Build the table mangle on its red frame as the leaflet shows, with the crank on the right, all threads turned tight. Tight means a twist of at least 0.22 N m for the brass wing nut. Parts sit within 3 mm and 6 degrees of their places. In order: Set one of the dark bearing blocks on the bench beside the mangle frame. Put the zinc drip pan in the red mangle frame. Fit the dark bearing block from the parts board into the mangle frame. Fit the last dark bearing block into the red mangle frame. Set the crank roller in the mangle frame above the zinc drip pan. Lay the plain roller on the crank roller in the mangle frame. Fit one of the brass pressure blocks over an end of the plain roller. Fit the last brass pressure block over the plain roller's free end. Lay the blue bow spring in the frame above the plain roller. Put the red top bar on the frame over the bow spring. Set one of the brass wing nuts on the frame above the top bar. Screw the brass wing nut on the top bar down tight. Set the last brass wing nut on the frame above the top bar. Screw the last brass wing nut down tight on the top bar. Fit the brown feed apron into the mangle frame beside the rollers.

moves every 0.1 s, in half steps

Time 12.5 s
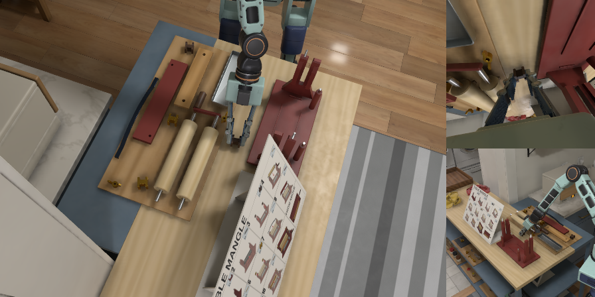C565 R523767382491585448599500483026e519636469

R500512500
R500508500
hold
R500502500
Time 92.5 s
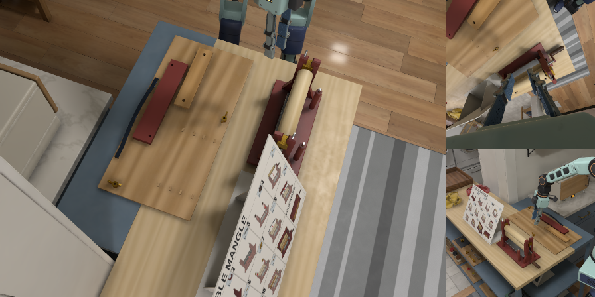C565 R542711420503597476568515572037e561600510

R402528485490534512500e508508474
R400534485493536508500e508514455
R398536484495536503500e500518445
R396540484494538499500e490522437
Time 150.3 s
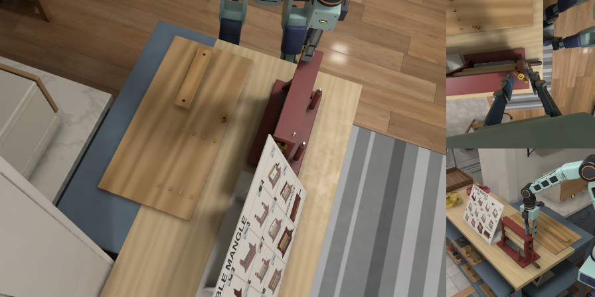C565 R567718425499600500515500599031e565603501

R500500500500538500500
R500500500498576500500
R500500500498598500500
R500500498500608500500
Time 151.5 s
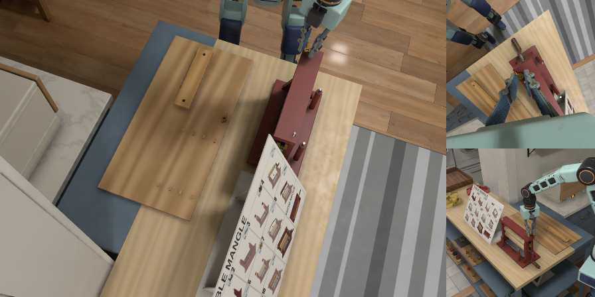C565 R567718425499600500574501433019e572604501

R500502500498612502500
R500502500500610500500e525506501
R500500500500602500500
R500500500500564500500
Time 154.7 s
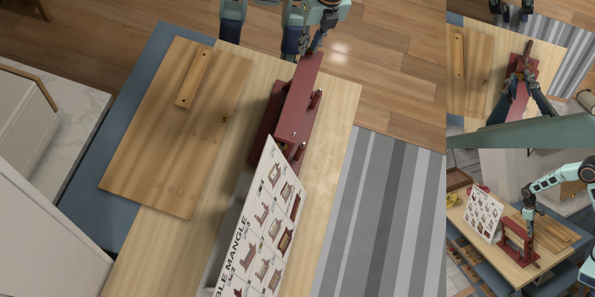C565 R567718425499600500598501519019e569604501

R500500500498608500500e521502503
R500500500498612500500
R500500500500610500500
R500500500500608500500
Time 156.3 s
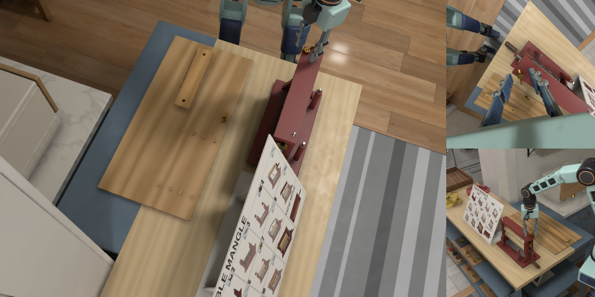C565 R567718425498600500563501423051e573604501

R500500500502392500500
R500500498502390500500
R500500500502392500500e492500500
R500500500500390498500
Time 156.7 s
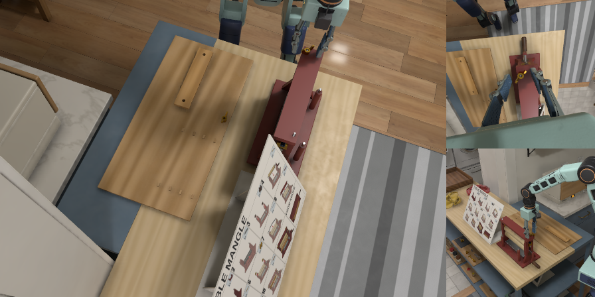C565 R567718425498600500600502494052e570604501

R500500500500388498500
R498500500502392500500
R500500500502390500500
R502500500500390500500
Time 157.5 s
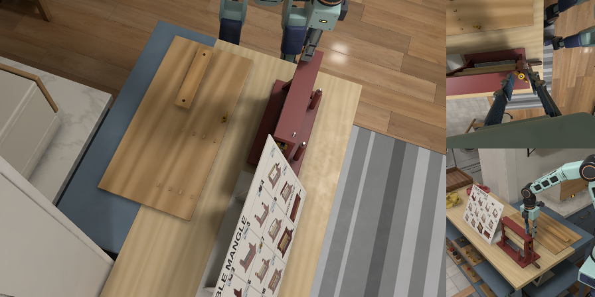C565 R567718425499600500518500598037e564603501

R500500500500538500500
R500500498500576500500
R500500498500598500500e516500500
R500500498498606500500
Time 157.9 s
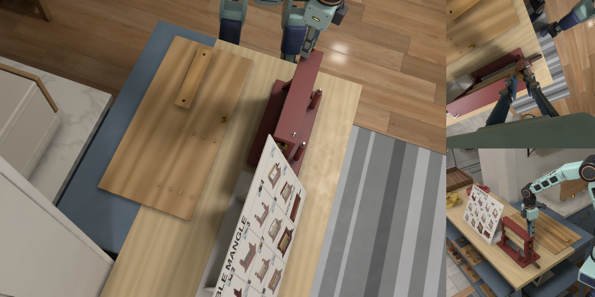C565 R567718425499600500559500581019e566604501

R502500498498612500500
R500500498498610500500
R500500498500610500500
R500500498500610500500
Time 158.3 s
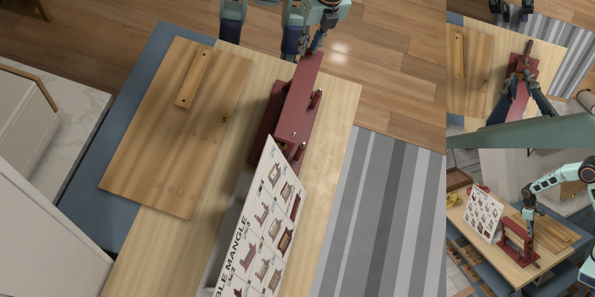C565 R567718425499600500600501509019e569604501

R500500498498610500500
R498500500498610502500
R498500500500612500500e521504502
R500500500500610500500
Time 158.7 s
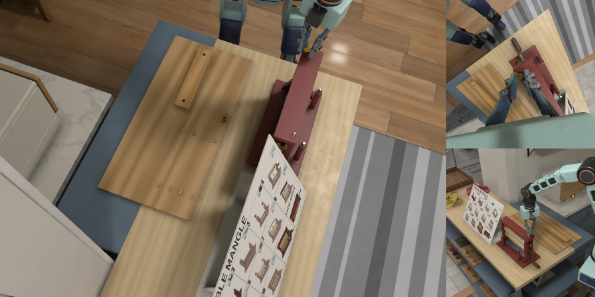C565 R567718425499600500573501432019e573604501

R500500500498608500500
R500500500498610500500
R500500500500602500500
R500500500500566500500
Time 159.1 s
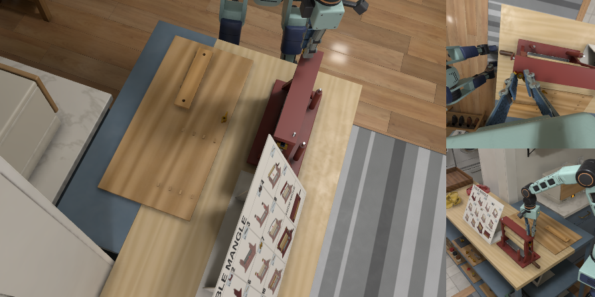C565 R567718425499600500501500400019e576605501

hold
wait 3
R502500500
hold
hold
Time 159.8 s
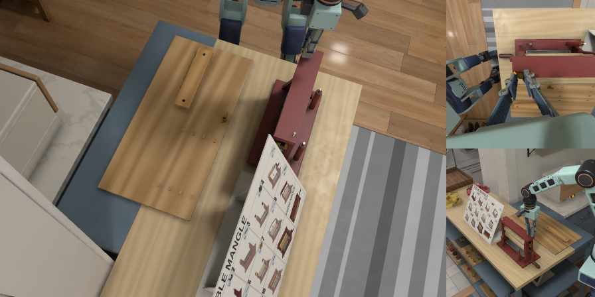C565 R567718425499600500492500400019e577605502

R502500498500454500533
R502500498502408500500
R500500500502390500500
R500500500500390500500
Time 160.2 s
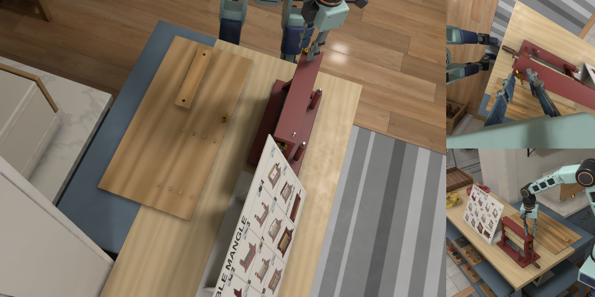C565 R568718425499600500545501411038e574605501

R498500502500390500500
R500500500502390500500
R500500500502390500500
R500500500500390500500e492498500
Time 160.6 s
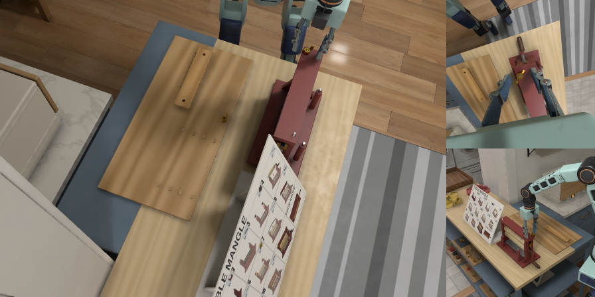C565 R568718425498600500597502475052e570604501

R498500500500394500500
R500500500502392500500
R500500500502392500500
R500498500502390500500
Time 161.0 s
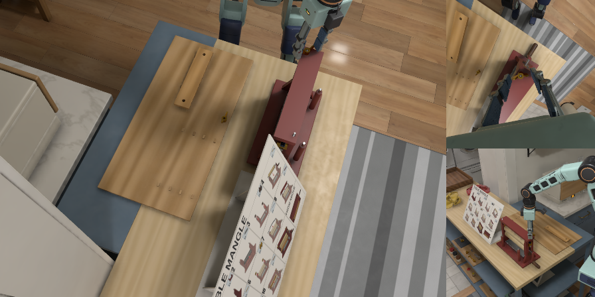C565 R567718425498600500585501553052e568604501

R500498500500388498500
R500500498500394498467
R500502500500414500500
R500500500500442500500
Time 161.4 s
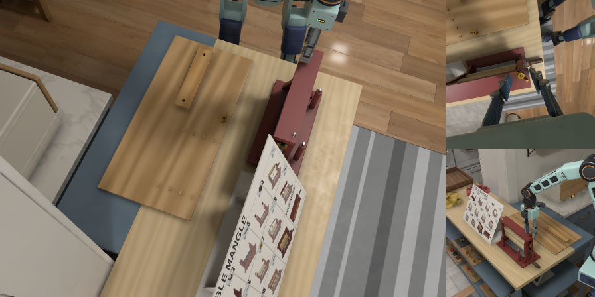C565 R567718425499600500529501596048e565603501

R500500500500490500500
R500500500500538500500
R500500498500574500500
R502500498500596500500
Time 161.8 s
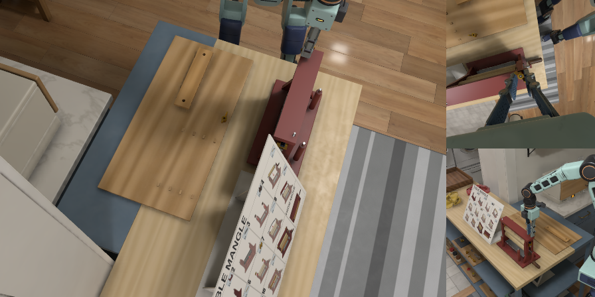C565 R567718425499600500541500591019e565603501

R502500498500606502500
R502500498498608502500e521502502
R500500498498606500500
R500500498498606500500
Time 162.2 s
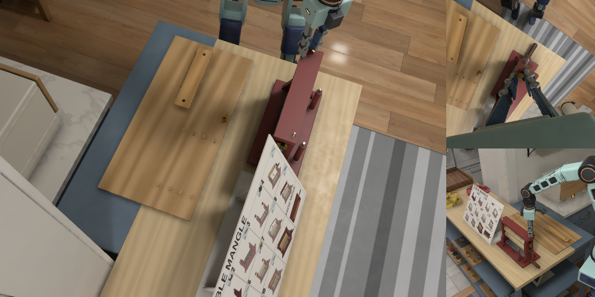C565 R568718425498600500590501543019e569604501

R498500498498606500500
R500500500498604500500
R500500500500606500500
R500500500500606500500
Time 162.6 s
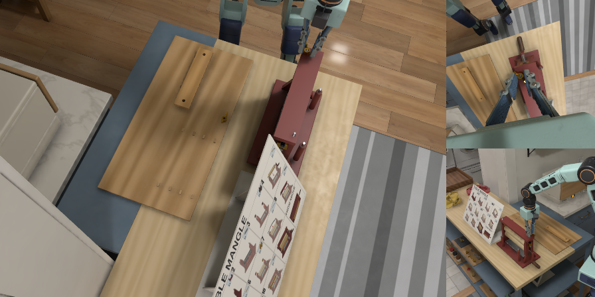C565 R567718425499600500590501456019e571604501

R500500500498606500500
R500500500498606500500
R502500500500606500500e524504499
R502502500500604500500
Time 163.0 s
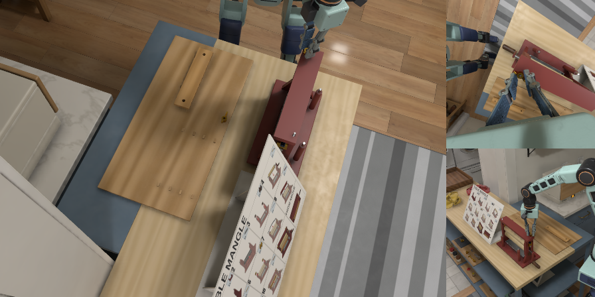C565 R567718425499600500530501405019e575605501

R502502500498604500500
R502502500498606500500
R502500500500606500500
R503500497500596500500
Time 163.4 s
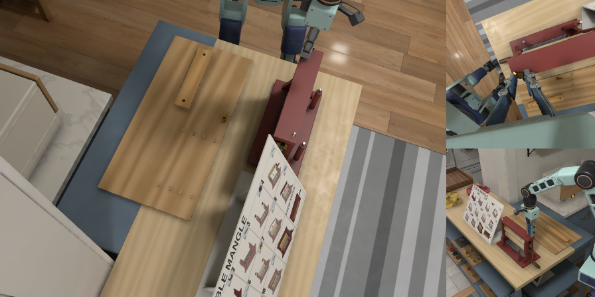C565 R567718425499600500454500411021e579606501

R503500497498562500500
R503500497498524500497
hold
hold
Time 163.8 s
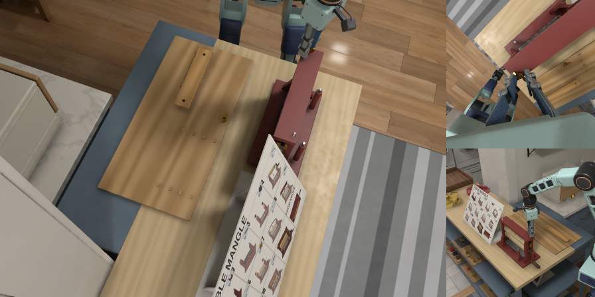C565 R567718425498600500432499427022e581606501

hold
hold
R500500500500500500500
hold
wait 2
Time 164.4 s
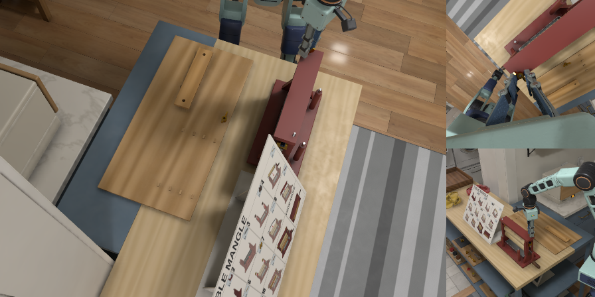C565 R567718425498600500433499426022e581606501

R502500500500502500510
R502500500500502500508
hold
hold
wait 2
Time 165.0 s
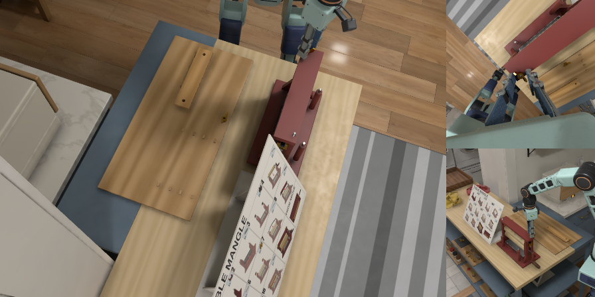C565 R567718425498600500432499426030e581606501

R500484500500502500500
R500466498
R495454497498488500500
R489452494498474500503
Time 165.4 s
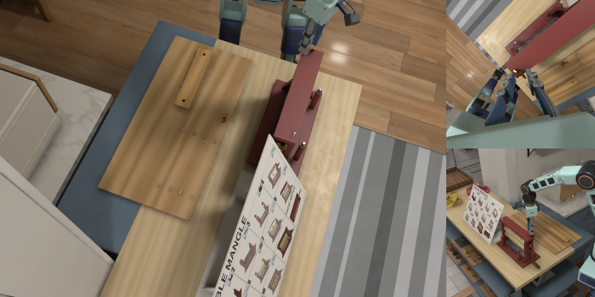C565 R567711425498600500434498425030e579604504

R473464488496466501500
R457486481494464501500
R448506479492462502500
R450520478490462502500
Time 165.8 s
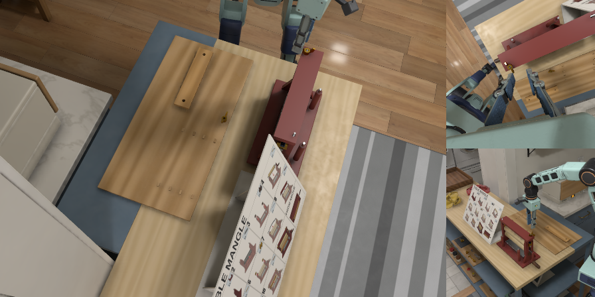C565 R560707422498600496454495411033e574603505

R455526481489464505500
R457530483487464505500
R457532483487466507503
R457534483487466507500
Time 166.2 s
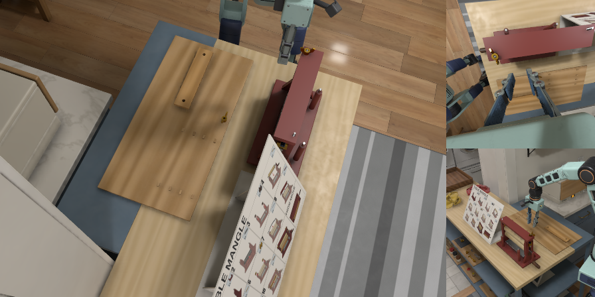C565 R549714417497599486483486402033e571604502

R459536482490464508500
R461536482492464510500
R459538482494464510500
R460538484498464509500
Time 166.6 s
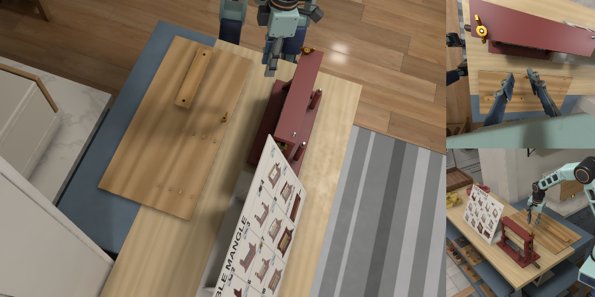C565 R540722413496598479512480403036e568605497

R462538486500464510500
R462540484504464509503
R464542484506464509500
R464544484508464508503
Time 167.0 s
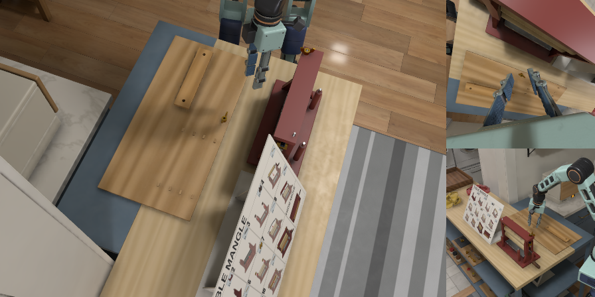C565 R531731410495598481540485409039e565610487

R464542485508464508500
R464544485508462507500
R466544485506462507500
R466546485506462507500
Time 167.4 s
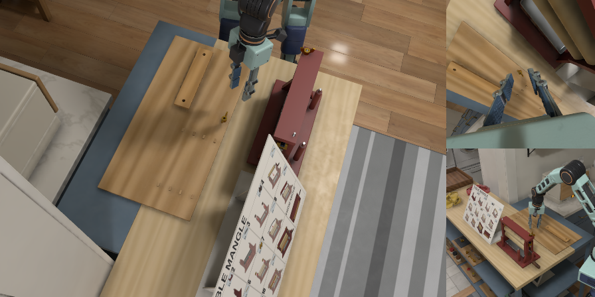C565 R525740407494599485562492422041e560616477

R468544487503464505500
R468546487501464506503
R473546488499466506500
R479544488497468507500
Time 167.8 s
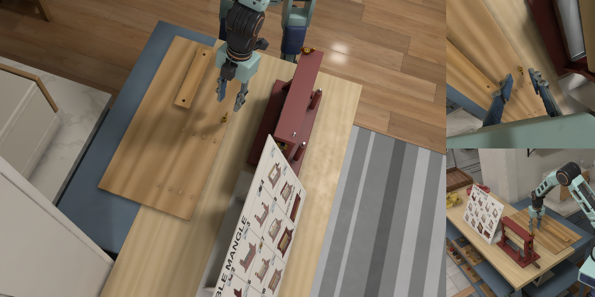C565 R517750404493599486581498442044e553623470

R486534491497474505500
R493522495498484502500
R498510498500492502500
hold
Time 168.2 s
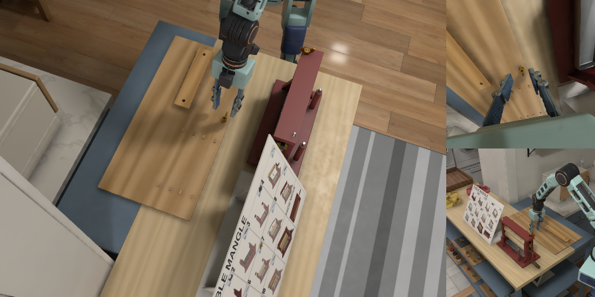C565 R515757402493599485590500456044e549625467

R500500500
hold
R500502498500500500490
R501514496500502500500
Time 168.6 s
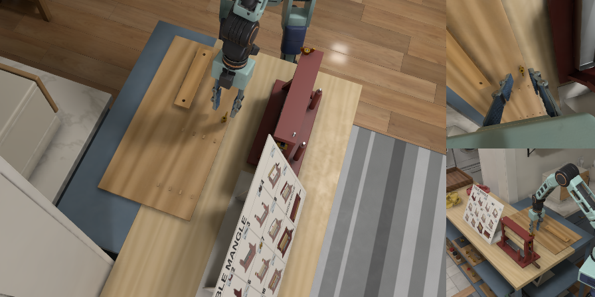C565 R515757402492599485590500457043e549626467

R505528493
R504536491
R499534494
R497528497
